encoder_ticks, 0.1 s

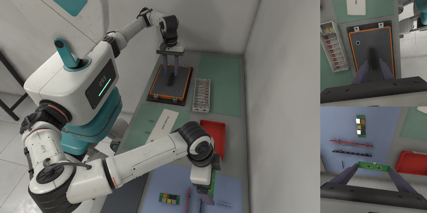R joints 115 35 -112 81 -79 73 -138, 602 -209 881, 28 4 -96, -2 100 3, 119. L joints 99 75 -78 126 -75 105 -35, 336 312 879, 0 -1 -100, -100 -3 0, 40. Torso joints 210. Base. Camera 545 -468 1519, -23 62 -75, 96 28 -6
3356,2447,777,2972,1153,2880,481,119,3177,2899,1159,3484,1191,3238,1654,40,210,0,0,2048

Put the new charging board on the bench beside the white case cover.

3378,2437,784,3065,1147,2886,582,109,3177,2899,1159,3485,1191,3238,1654,40,210,0,0,2048
